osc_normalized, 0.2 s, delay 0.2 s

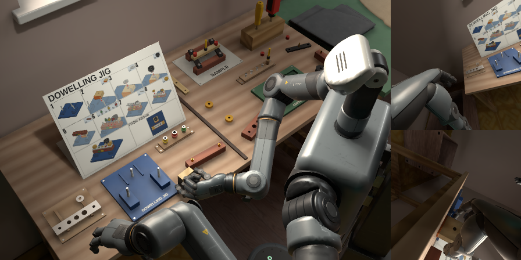R 443 59 36, 91 -32 -26, 34 94 2, 42, tips 17 6 124, 27 86 125, 6 44 74, -13 40 67. L 395 436 280, 0 0 -100, -100 0 0, 96, tips 17 13 122, 29 -106 123, 6 -107 125, -18 -107 121. Base. Camera 55 770 1226, 29 -58 -76, -89 -46 1

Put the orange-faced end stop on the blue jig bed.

[0.000, 0.000, 0.000, 0.000, 0.000, 0.000, 0.26, 0.000, 0.000, 0.000, 0.006, -0.012, 0.000, 0.000, 0.000, 0.000, 0.000, 0.000, 0.000, 0.000, 0.000, 0.000, 0.000, 0.000, 0.000, -1.00, 0.000, 0.000, 0.000, 0.000, 0.000, 0.000, 0.000, 0.000, 0.000, 0.000, 0.000, 0.000, 0.000, 0.000, 0.000]
